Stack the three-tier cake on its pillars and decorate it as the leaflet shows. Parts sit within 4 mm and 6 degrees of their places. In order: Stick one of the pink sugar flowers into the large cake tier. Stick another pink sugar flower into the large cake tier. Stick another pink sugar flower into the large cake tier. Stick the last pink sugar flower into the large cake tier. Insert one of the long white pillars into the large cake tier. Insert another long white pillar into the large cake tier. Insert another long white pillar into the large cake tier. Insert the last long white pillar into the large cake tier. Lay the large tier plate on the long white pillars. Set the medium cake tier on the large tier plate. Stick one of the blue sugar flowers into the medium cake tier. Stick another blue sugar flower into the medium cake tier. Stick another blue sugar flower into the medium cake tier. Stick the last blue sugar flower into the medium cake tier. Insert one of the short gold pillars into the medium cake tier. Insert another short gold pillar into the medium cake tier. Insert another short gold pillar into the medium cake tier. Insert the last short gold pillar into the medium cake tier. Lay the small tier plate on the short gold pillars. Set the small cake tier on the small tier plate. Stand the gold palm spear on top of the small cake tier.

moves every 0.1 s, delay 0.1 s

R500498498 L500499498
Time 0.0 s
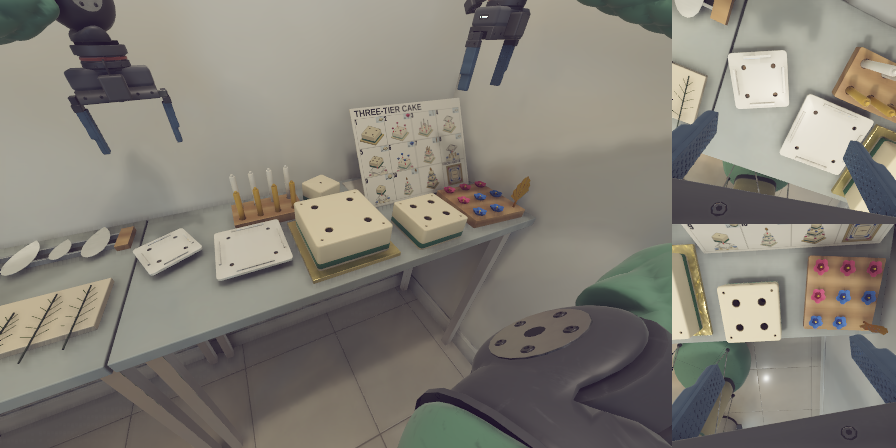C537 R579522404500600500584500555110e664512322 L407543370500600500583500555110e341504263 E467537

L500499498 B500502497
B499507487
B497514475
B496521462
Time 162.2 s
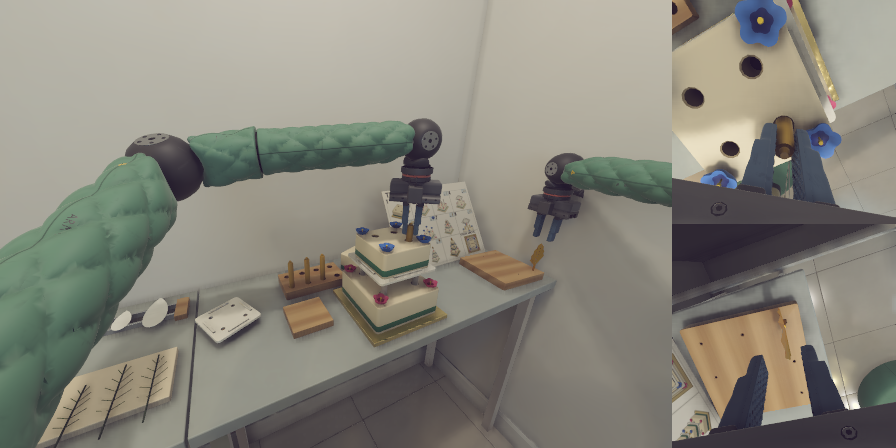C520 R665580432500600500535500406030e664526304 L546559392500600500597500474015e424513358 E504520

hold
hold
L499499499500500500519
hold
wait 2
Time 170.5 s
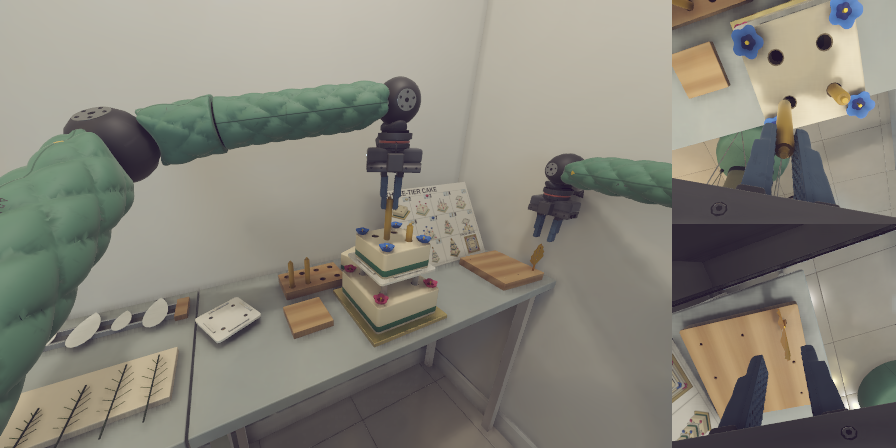C520 R665580432500600500535500406030e663526304 L532541386499600500600501492015e411504352 E504520

L500511499
L498515499e503510505
L499520499e503511506
L499522498
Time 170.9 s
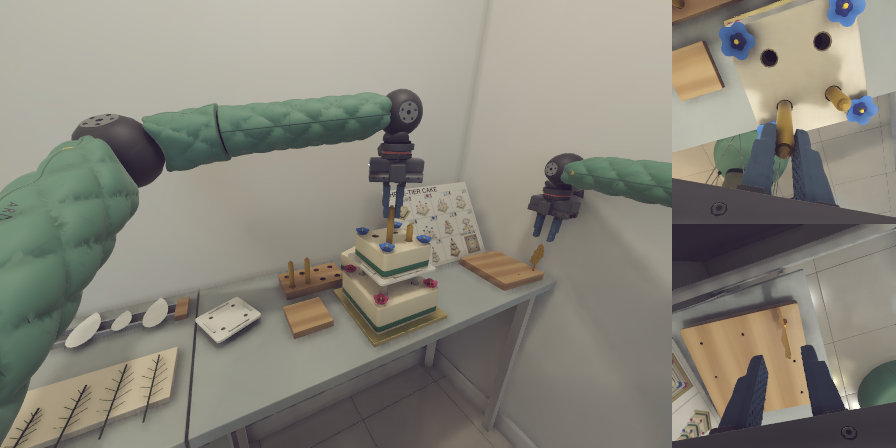C520 R665580432500600500535500406030e664526304 L532548386499600500600501492015e411506353 E504520

L499522499
L498518499
L499514499
L499508499
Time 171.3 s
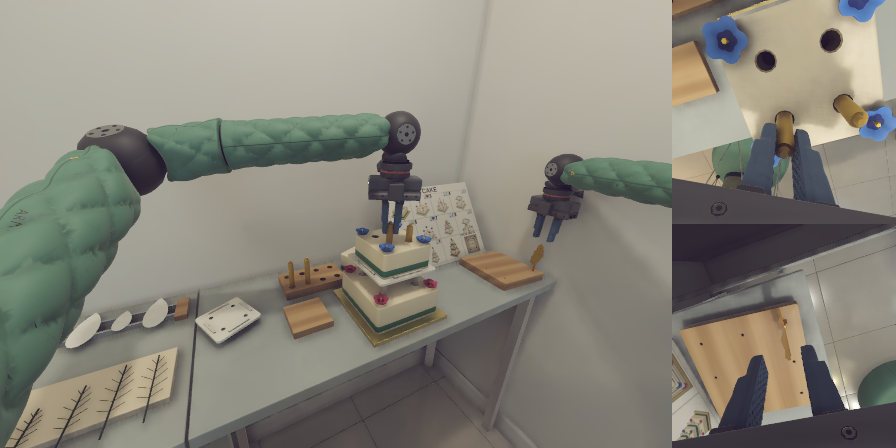C520 R665580432500600500535500406030e664526304 L532556386499600500600501491015e410510354 E504520

L499505499
L499502499
hold
hold
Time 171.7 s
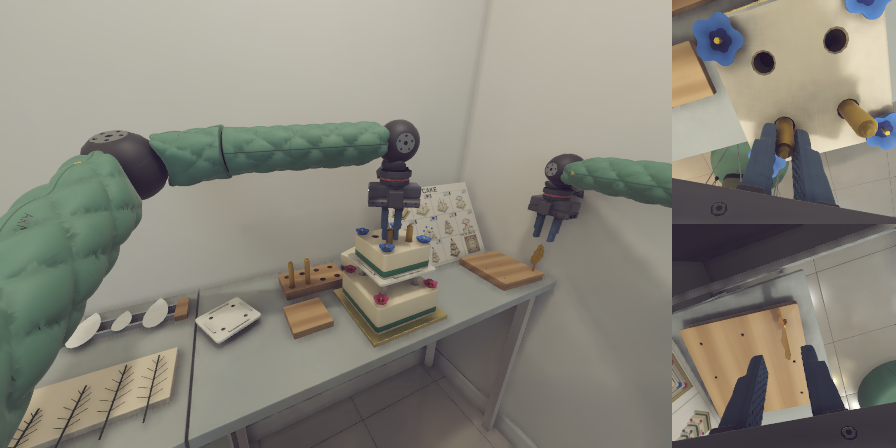C520 R665580432500600500535500406030e664526304 L532559386499600500600501492015e410511355 E504520

L498499499500500500519
hold
L499499499
hold
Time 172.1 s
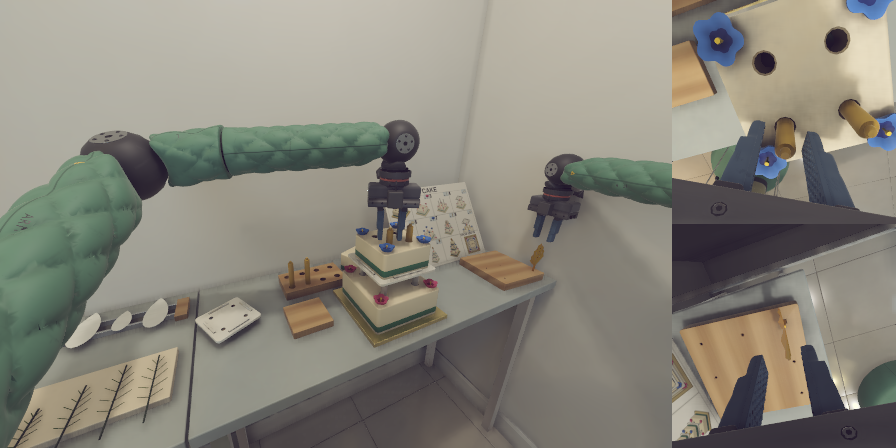C520 R665580432500600500535500406030e664526304 L532559386499600500600501492034e410512355 E504520

hold
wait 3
L499486499
L498473499e507491498
L496457500e507485495
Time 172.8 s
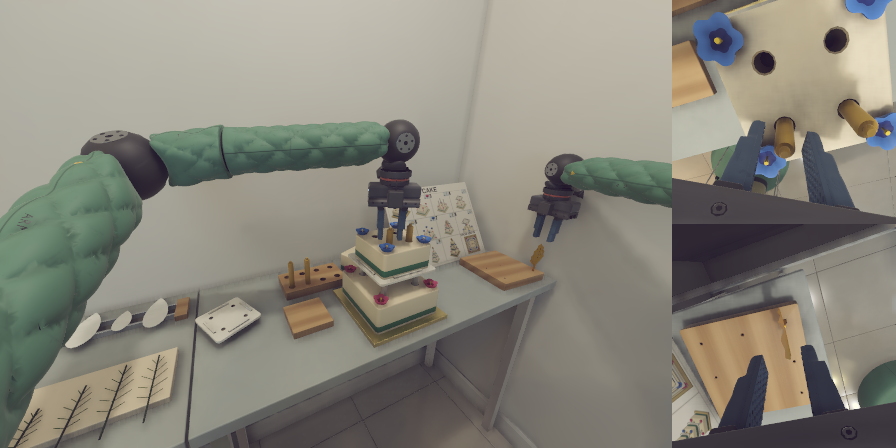C520 R665580432500600500535500406030e664526304 L532558386499600500600501492034e410511354 E504520

L491451502e505484494
L478457510e495490494
L464470518e482498494
L453489524e474509496
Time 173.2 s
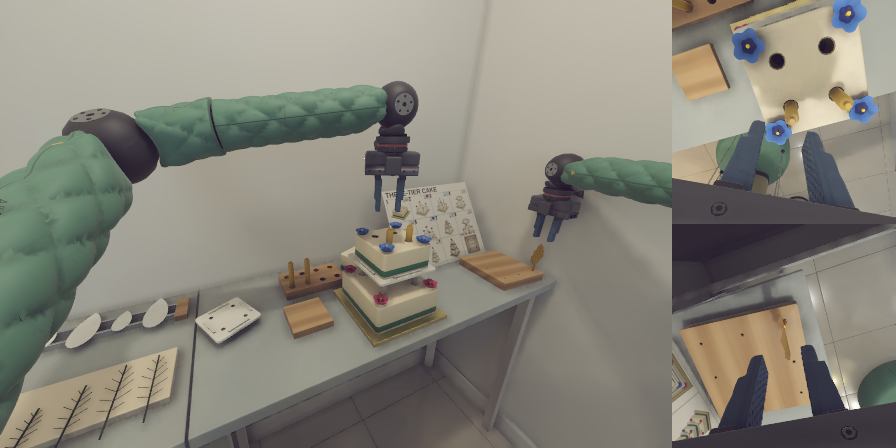C520 R665580432500600500535500406030e663526304 L526539389499600500600501491034e405503350 E504520

L449505525e471516498
L451517524e471521500
L453522523e472523500
L456528522e474525500
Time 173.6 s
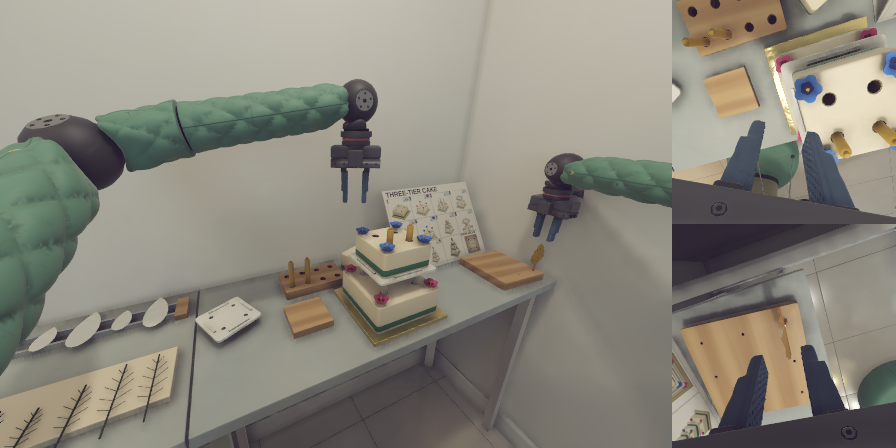C520 R665580432500600500535500406030e664526304 L507542399500600500600500491034e391509347 E504520

L458532521e476526500
L459535520e477526500
L461539519e479527500
L466542517e483528501
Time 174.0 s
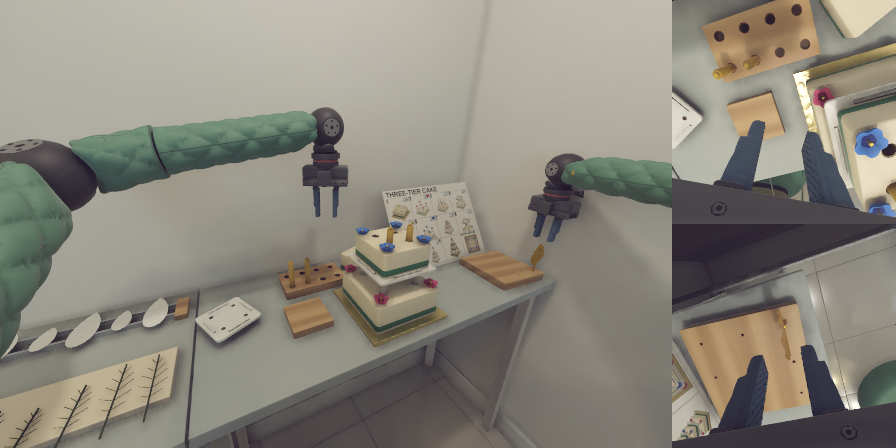C520 R666580432500600500535500406030e664526304 L490556408500600500600500491034e379518346 E504520

L471545514e486528502
L480543509e490526503
L487541505e496524505
L493532502e500518505
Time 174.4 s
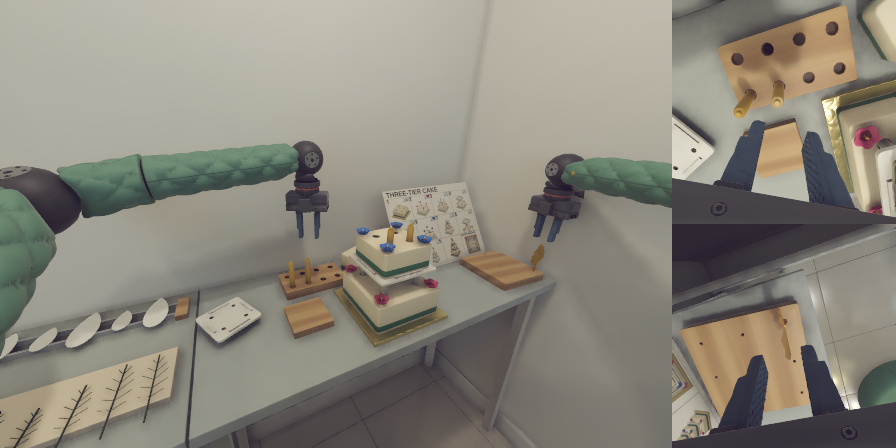C520 R666580432500600500535500406030e664526304 L480575414500600500600500491034e373528345 E504520

L497521501
L499510499
hold
hold
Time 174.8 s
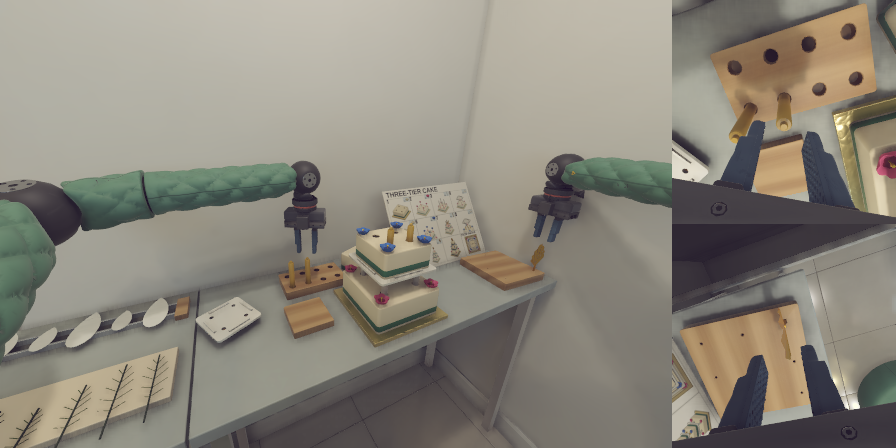C520 R666580432500600500535500406030e664526304 L479583414499600500600501491034e372530345 E504520

hold
hold
L499505499
L499513499
L499520499
